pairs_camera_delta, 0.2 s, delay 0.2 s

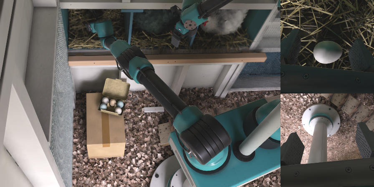R 196 -257 1407, -9 53 84, 72 -54 43, 94. L -256 -395 1752, -37 -29 88, 91 -30 28, 87. Camera 1929, 9 -53 -84

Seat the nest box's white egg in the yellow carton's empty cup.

L: position x=+3 y=+4 z=+8 rotation rx=+2.1 ry=+4.1 rz=+7.5 grip=-8
